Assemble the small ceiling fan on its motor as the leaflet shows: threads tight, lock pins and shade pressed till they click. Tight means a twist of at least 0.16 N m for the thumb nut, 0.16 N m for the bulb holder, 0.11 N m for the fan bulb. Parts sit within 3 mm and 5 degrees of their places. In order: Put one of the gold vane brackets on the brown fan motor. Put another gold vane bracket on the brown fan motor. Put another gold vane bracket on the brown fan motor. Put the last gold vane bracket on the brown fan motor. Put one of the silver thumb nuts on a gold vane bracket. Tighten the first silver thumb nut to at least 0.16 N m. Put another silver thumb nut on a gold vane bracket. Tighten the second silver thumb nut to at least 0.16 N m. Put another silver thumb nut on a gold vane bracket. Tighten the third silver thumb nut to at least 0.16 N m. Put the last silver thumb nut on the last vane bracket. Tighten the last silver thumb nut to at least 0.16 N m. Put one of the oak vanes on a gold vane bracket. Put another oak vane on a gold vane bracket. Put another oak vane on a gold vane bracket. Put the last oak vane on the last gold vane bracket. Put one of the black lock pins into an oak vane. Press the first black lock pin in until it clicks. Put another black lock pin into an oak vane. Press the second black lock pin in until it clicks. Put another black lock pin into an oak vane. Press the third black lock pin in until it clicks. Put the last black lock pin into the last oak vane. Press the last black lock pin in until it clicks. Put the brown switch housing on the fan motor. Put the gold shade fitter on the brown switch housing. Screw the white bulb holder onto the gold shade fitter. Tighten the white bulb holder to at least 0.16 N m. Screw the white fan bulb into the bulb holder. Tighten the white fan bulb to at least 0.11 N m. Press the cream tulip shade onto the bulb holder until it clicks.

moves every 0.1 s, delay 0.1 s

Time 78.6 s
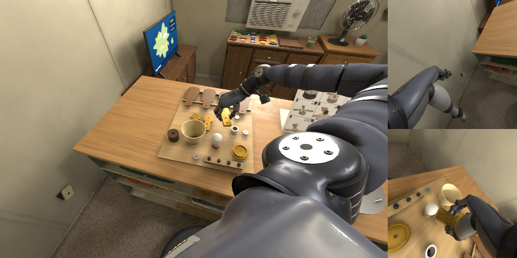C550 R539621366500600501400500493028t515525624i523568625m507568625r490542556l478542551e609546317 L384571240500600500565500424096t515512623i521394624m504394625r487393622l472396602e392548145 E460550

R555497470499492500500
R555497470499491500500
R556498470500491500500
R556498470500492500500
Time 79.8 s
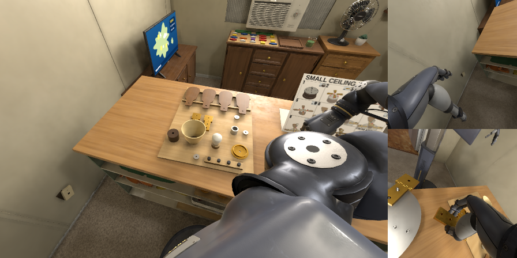C550 R611618327499600500410500457028t515525624i523568625m507568625r490542556l478542551e621533275 L384571240500600500565500424096t515512623i521394624m504394625r487393622l472396602e392548145 E460550

R541508478500494499500e500500497
R528510485500496499500
R516508492
R508505497
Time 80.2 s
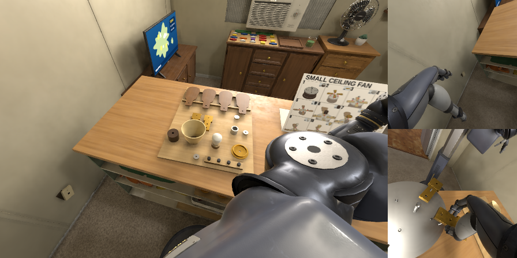C550 R626621319500600500413500450028t515525624i523568625m507568625r490542556l478542551e621534273 L384571240500600500565500424096t515512623i521394624m504394625r487393622l472396602e392548145 E460550

R503503499500499500500
hold
hold
R500500500500500499500
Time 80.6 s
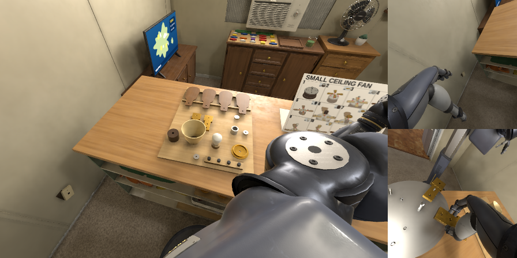C550 R628622318499600500414500449028t515525624i523568625m507568625r490542556l478542551e621535273 L384571240500600500565500424096t515512623i521394624m504394625r487393622l472396602e392548145 E460550

hold
hold
hold
R502504500499498501500
R503508500499497502500
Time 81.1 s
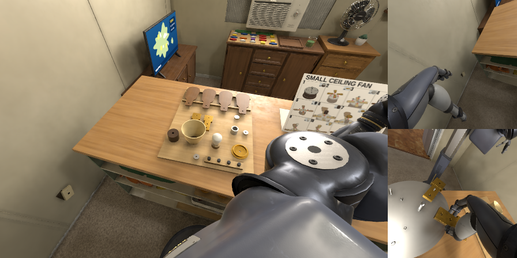C550 R628622318500600500414500449028t515525624i523568625m507568625r490542556l478542551e621535273 L384571240500600500565500424096t515512623i521394624m504394625r487393622l472396602e392548145 E460550

R502512500499498502500
R501515500
R500516500
R499514500
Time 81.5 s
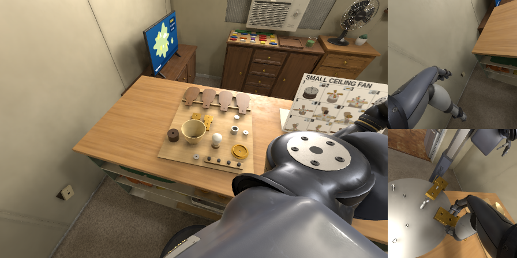C550 R629626318498600499415497447028t515525624i523568625m507568625r490542556l478542551e622538276 L384571240500600500565500424096t515512623i521394624m504394625r487393622l472396602e392548145 E460550

R500509500
hold
hold
hold
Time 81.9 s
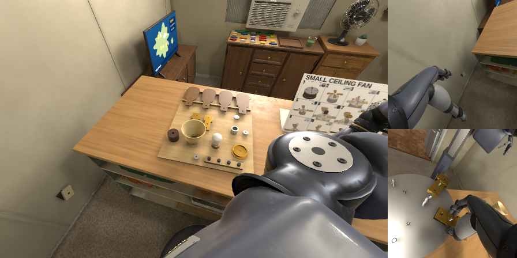C550 R629630318498600499415498447028t515525624i523568625m507568625r490542556l478542551e622540277 L384571240500600500565500424096t515512623i521394624m504394625r487393622l472396602e392548145 E460550

hold
Rt501519495i499490498m499491497
Rt500499500i500499500m500499500
Rt500498500i500501500m500501500
Rt500498500i500503500m500503500
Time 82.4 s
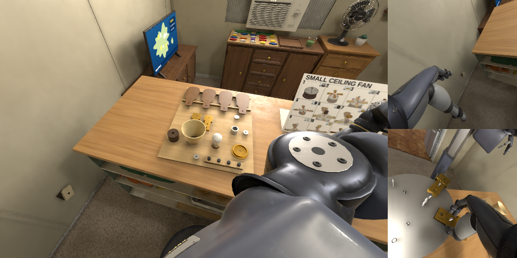C550 R629630318498600499415498447031t515523624i524569626m506569625r490542556l478542551e622540277 L384571240500600500565500424096t515512623i521394624m504394625r487393622l472396602e392548145 E460550

Rt500498500i500504500m500504500
Rt500493500i500507500m500507500r500499502l500499501
Rt500494500i500504500m500505500r500499504l500500503
Rt500496500l500499504
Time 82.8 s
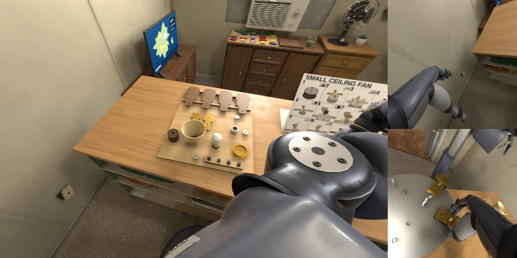C550 R629630318498600499415498447041t515519624i524575626m506575625r490541557l478541552e622540277 L384571240500600500565500424096t515512623i521394624m504394625r487393622l472396602e392548145 E460550

Rr500499506
Rl501498504
R500495500t500501500r500499505
R500484500i500501500r500500502l501499503
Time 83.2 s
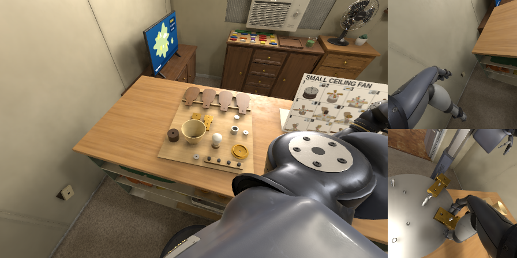C550 R629630318498600499415498447045t515517624i524576626m506576625r490540564l478540557e622540277 L384571240500600500565500424096t515512623i521394624m504394625r487393622l472396602e392548145 E460550

R500482499r500500502
R499490499l500500502
Rl500500501
hold
